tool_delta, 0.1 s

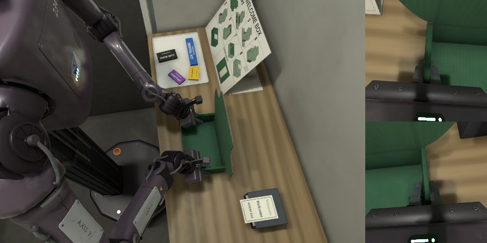R 63 938 229, 57 82 5, 10 -1 -100, 15. L 42 952 451, 55 83 7, 10 2 -99, 9. Base. Camera 1775, -3 91 42, 100 3 0

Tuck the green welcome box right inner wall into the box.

R496502510498500500498 L496499506501503501492 B500500500
